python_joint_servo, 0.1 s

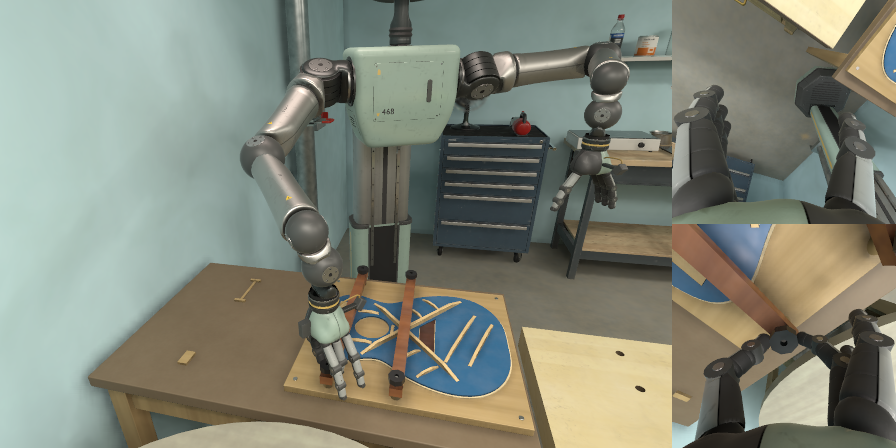R joints 62 35 -73 57 -77 -18 78, 605 -316 77, 0 1 -100, 88 47 0, 27, tips 0 -24 144, 23 78 145, 0 21 146, -23 77 145. L joints 134 81 -137 127 -84 3 -137, 371 414 276, -1 1 -100, 0 -100 -1, 126, tips 0 76 145, 23 -74 147, 0 -74 147, -23 -74 147. Torso joints 930. Base. Camera 1226 -391 670, -90 15 -41, 17 98 -3
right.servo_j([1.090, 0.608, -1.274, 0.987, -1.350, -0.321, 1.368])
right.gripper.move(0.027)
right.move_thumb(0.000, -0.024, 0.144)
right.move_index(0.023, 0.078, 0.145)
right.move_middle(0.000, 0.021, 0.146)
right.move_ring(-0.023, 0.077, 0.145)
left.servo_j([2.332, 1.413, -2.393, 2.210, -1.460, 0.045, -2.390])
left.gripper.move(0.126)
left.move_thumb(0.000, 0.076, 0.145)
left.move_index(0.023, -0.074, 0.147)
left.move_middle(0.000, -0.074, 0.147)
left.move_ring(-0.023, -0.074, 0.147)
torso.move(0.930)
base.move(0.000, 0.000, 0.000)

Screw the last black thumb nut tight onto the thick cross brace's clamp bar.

right.servo_j([1.073, 0.608, -1.234, 0.991, -1.364, -0.348, 1.804])
right.gripper.move(0.012)
right.move_thumb(0.000, -0.016, 0.142)
right.move_middle(0.000, 0.007, 0.142)
right.move_ring(-0.023, 0.078, 0.145)
left.servo_j([2.334, 1.415, -2.392, 2.212, -1.463, 0.047, -2.389])
